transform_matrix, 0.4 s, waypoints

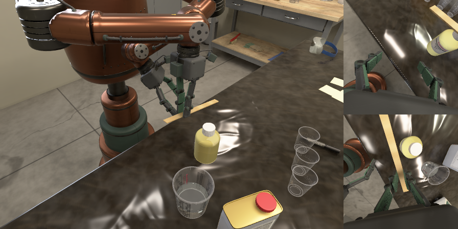R 603 -68 201, 7 -14 -99, 100 -5 8, 19. L 465 25 101, 44 37 -81, 64 -77 0, 116. Camera 1006 -470 673, -57 49 -66, 66 75 -1
right matrix: 0.056 0.996 0.074 0.603 0.989 -0.046 -0.138 -0.068 -0.134 0.081 -0.988 0.201; gripper: 0.019
left matrix: 0.623 0.643 0.445 0.465 0.524 -0.766 0.373 0.025 0.581 0.000 -0.814 0.101; gripper: 0.116

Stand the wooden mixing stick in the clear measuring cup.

right matrix: -0.034 0.987 0.159 0.647 0.937 0.087 -0.338 -0.136 -0.347 0.138 -0.928 0.270; gripper: 0.000
left matrix: 0.623 0.643 0.445 0.465 0.524 -0.766 0.373 0.025 0.581 0.001 -0.814 0.101
